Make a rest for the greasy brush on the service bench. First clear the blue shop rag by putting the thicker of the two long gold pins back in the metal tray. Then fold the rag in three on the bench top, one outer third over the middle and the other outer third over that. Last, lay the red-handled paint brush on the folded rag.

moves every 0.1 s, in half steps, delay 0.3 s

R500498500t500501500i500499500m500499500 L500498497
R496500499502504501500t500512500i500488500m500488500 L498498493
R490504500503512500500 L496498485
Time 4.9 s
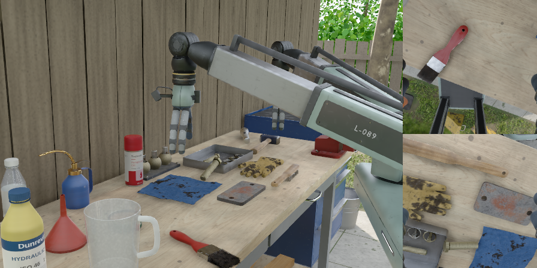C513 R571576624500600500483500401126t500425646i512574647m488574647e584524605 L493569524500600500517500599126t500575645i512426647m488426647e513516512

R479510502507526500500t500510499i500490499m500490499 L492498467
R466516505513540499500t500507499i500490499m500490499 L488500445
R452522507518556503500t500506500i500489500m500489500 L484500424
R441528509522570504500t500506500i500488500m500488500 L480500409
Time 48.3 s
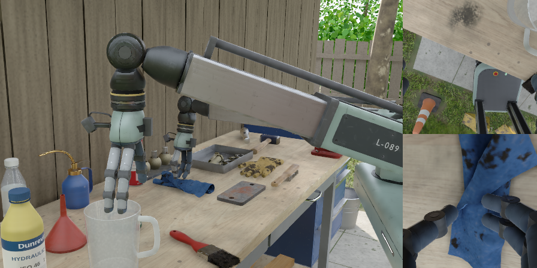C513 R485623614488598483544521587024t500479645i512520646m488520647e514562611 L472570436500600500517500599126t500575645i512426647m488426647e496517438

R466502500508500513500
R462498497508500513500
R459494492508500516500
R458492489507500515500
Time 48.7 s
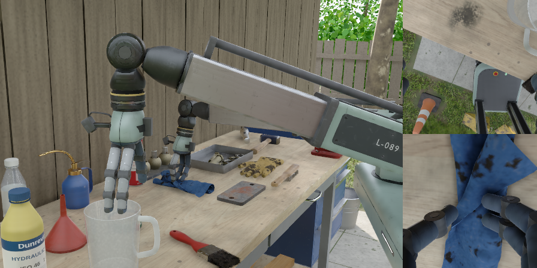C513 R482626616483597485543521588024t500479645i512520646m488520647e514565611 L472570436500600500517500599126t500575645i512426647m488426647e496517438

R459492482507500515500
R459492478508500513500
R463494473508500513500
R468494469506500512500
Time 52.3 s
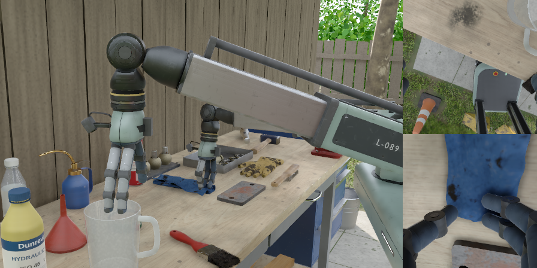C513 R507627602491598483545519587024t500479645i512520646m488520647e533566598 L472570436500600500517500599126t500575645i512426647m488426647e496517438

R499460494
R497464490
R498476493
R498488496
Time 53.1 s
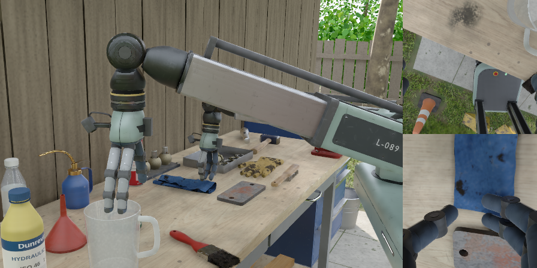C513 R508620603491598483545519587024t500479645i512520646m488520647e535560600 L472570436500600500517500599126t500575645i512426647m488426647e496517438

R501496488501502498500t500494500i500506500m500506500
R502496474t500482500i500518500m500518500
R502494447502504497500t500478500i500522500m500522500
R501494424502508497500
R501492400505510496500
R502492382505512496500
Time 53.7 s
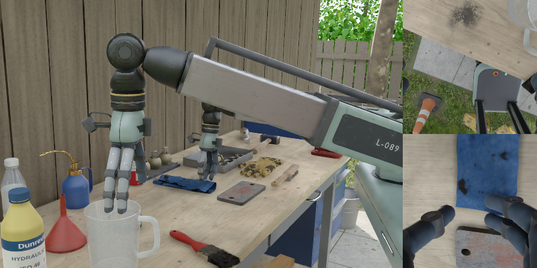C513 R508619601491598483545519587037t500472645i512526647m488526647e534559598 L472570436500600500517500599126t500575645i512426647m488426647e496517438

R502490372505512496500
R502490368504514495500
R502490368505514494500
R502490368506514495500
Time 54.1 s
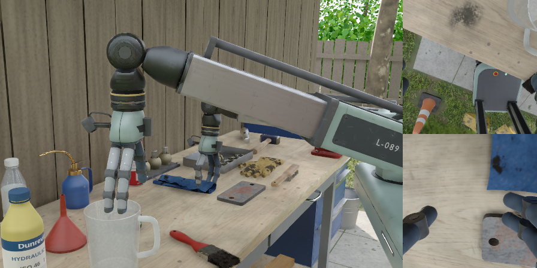C513 R508618586493599486550515585069t500456645i512543646m488542647e535558583 L472570436500600500517500599126t500575645i512426647m488426647e496517438

R502490368506512495500
R502490368505512496500
R502490368505512496500
R501490370505514496500
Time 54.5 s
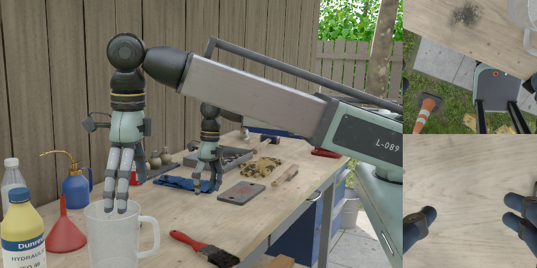C513 R508617564495599490557511581070t500456645i512543646m488543647e536557563 L472570436500600500517500599126t500575645i512426647m488426647e496517438

R501490370505514496500
R502490368505514496500
R504492369505512496500
R503494371505512496500
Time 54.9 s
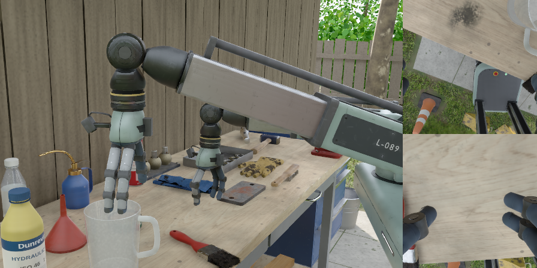C513 R509616542496600494563507577070t500456645i512543646m488543647e536556543 L472570436500600500517500599126t500575645i512426647m488426647e496517438

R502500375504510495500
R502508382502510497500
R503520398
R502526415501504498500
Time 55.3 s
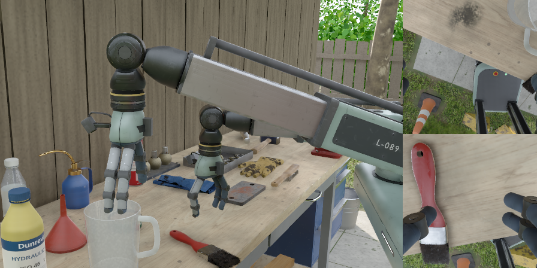C513 R509614520498600498569502572070t500456645i512543646m488543647e535555523 L472570436500600500517500599126t500575645i512426647m488426647e496517438

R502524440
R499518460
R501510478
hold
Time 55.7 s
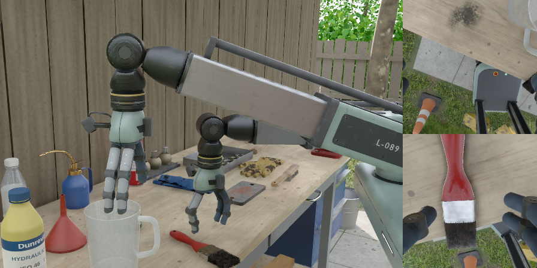C513 R509617502500600500572500569070t500456645i512543646m488543647e534557507 L472570436500600500517500599126t500575645i512426647m488426647e496517438

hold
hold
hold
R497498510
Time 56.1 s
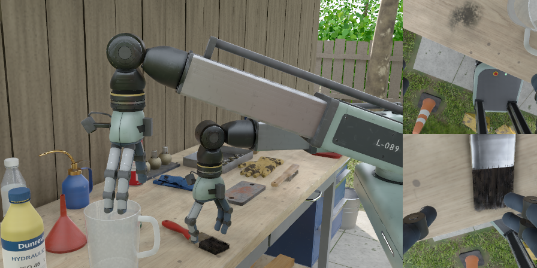C513 R509620496500600500573500569070t500456645i512543646m488543647e533559503 L472570436500600500517500599126t500575645i512426647m488426647e496517438

R492498524
R484498545500498500500
R478498563500496500500
R475498576
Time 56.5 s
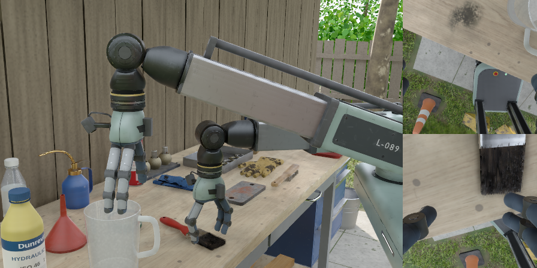C513 R509620496500600500573500569070t500456645i512543646m488543647e533559503 L472570436500600500517500599126t500575645i512426647m488426647e496517438

R473498577500496500500
R478498563500496500500
R486498547
R493498527
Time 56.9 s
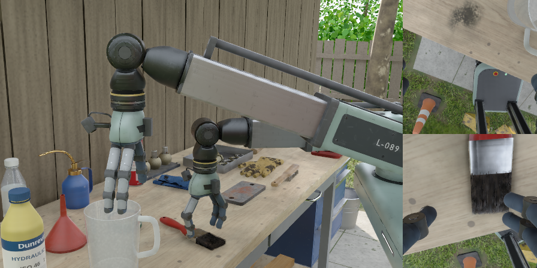C513 R506620505500600500571500570070t500456645i512543646m488543647e530559510 L472570436500600500517500599126t500575645i512426647m488426647e496517438

hold
hold
hold
hold
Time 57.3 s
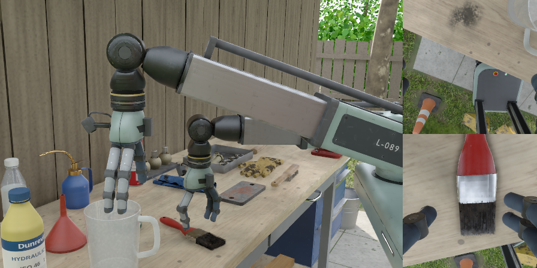C513 R503620514500600500570500571070t500456645i512543646m488543647e528559518 L472570436500600500517500599126t500575645i512426647m488426647e496517438

R499500504
R497500508
R495500514
R494498518
R494498518
R497498515
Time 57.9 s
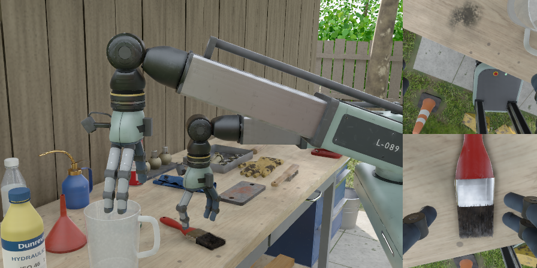C513 R503620515500600500570500571070t500456645i512543646m488543647e527559518 L472570436500600500517500599126t500575645i512426647m488426647e496517438

hold
R499498504
hold
hold
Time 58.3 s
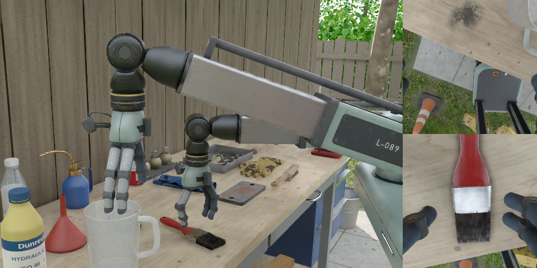C513 R502620518500600500570500571070t500456645i512543646m488543647e526559520 L472570436500600500517500599126t500575645i512426647m488426647e496517438

R500504500
R500512500
R502524501
R502536501
R502544501
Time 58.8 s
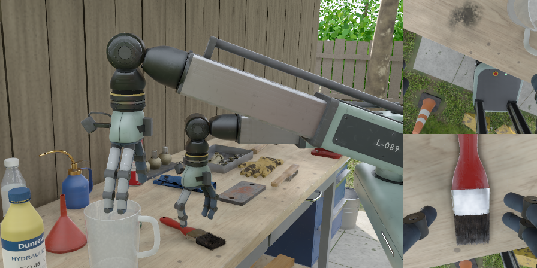C513 R501620519500600500570500571070t500456645i512543646m488543647e526559521 L472570436500600500517500599126t500575645i512426647m488426647e496517438

R500544500
R500536500
R500526500
R500514500
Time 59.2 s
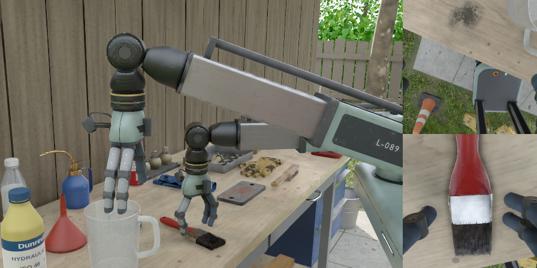C513 R502626519501600500570500571070t500456645i512543646m488543647e526564521 L472570436500600500517500599126t500575645i512426647m488426647e496517438

hold
hold
Rt500505500i500495500m500495500
hold
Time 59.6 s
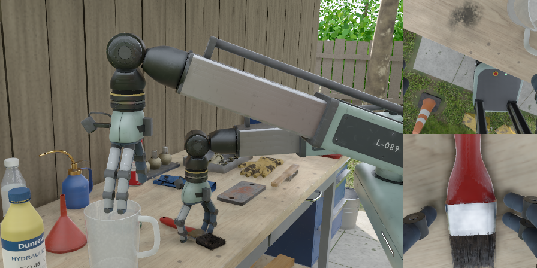C513 R501631519500600500570500571070t500456645i512543646m488543647e526568521 L472570436500600500517500599126t500575645i512426647m488426647e496517438

Rt500505500i500495500
Rt500505500i500495500m500495500
Rt500505500i500495500m500495500
Rt500505500i500495500m500495500
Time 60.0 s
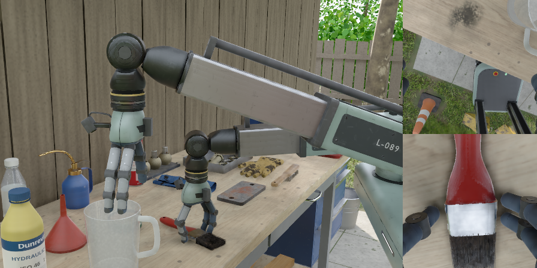C513 R501631519501600500570500571063t500460645i512539646m488540647e526568521 L472570436500600500517500599126t500575645i512426647m488426647e496517438

Rt500505500i500495500m500495500
Rt500505500i500495500m500495500
Rt500500501i500500501m500495500
Rt500499500m500495500
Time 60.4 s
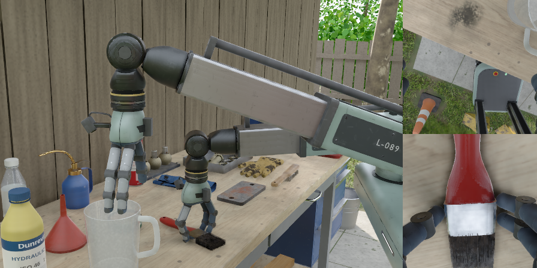C513 R501631519501600500570499571053t500465645i512534646m488536647e526568521 L472570436500600500517500599126t500575645i512426647m488426647e496517438

Rt500504499i500497499m500498499
Rt500512497i500492498m500495499
Rt500518495i500488497m500490498
Rt500518496i500487498m500488498
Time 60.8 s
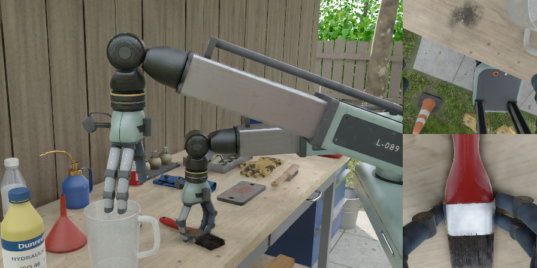C513 R501631518500600500570500571051t500465646i512534647m488532647e526568521 L472570436500600500517500599126t500575645i512426647m488426647e496517438

Rt500517496m500487498
Ri500486498
Ri500486497
hold
hold
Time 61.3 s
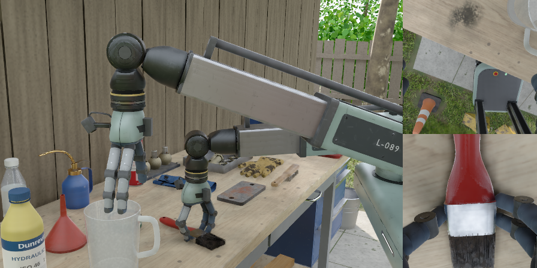C513 R501631518500600500570500571047t500469645i512533647m488533647e526568521 L472570436500600500517500599126t500575645i512426647m488426647e496517438

hold
hold
R500500500
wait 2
R500492503
R500482503
R499462509
R499444514
R499430532499498502500
R499426549
R496436574500496500500
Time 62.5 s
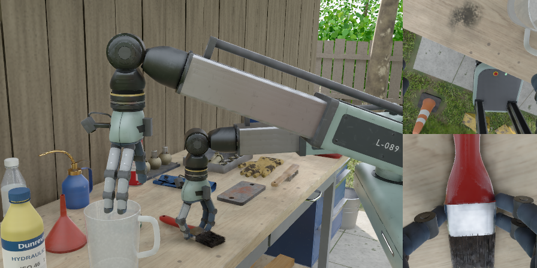C513 R501629519500600500570500571047t500469645i512533646m488533647e526566521 L472570436500600500517500599126t500575645i512426647m488426647e496517438

R494450597500494500500
R492470616500490500500
R492484626500486500500
R492494630500484500500
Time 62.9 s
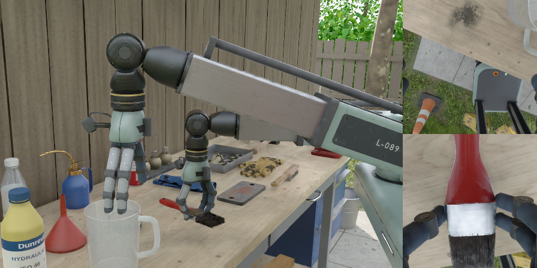C513 R501617526500600500569500572047t500469645i512533646m488533647e526557527 L472570436500600500517500599126t500575645i512426647m488426647e496517438

R492498633503484500500
R491498635502484501500
R491498635502484501500
R491498635500484500500
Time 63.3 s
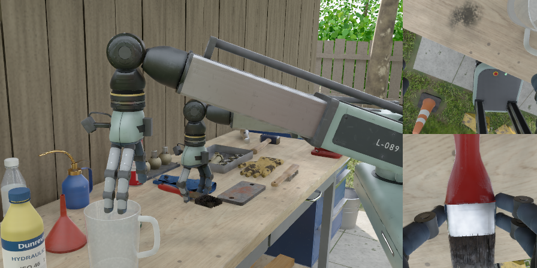C513 R499614546500600499564501577047t500469645i512533646m488533647e524554544 L472570436500600500517500599126t500575645i512426647m488426647e496517438

R491498635500484500500
R493498636502484501500
R494498634502486501500
R493500631503486500500
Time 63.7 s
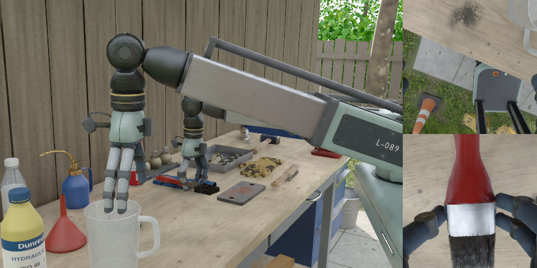C513 R498614569500600499557501582047t500469645i512533646m488533647e522554563 L472570436500600500517500599126t500575645i512426647m488426647e496517438

R492504626501486498500
R492516613500488500500
R494528597502492501500
R496540574502496501500
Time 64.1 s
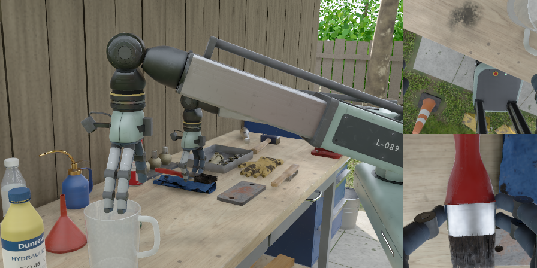C513 R496614592500600499549501587047t500469645i512533646m488533647e519554582 L472570436500600500517500599126t500575645i512426647m488426647e496517438

R498548550
R499550529
R501548513
R501540506
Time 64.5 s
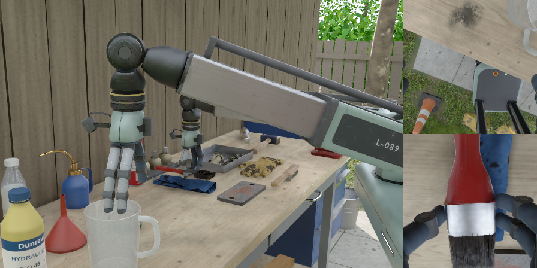C513 R495617608500600499544500590047t500469645i512533646m488533647e517557597 L472570436500600500517500599126t500575645i512426647m488426647e496517438

R502530501
R500518500
R501512498
hold
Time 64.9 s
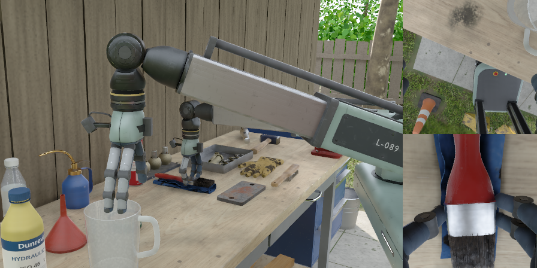C513 R495627613500600500544500590047t500469645i512533646m488533647e517565601 L472570436500600500517500599126t500575645i512426647m488426647e496517438

hold
hold
Rt500515497i500488498m500489498
Rt500505499i500496499m500497499
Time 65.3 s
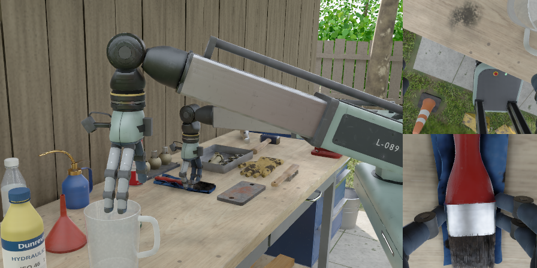C513 R495629613500600500544500590047t500469645i512533646m488533646e517567600 L472570436500600500517500599126t500575645i512426647m488426647e496517438

Rt500493500i500505500m500506500
Rt500490500i500508500m500509500
Rt500489500i500509500m500509500
Rt500494500i500506500m500508500
Ri500502500
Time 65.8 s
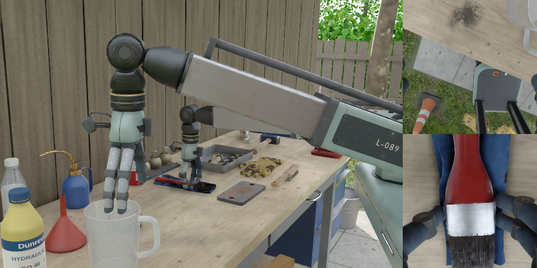C513 R495629613500600500544500590052t500465645i512535646m488534646e517567600 L472570436500600500517500599126t500575645i512426647m488426647e496517438

Rm500501500
R500494500m500499500
R500488500
R500476500m500498500
R501464498
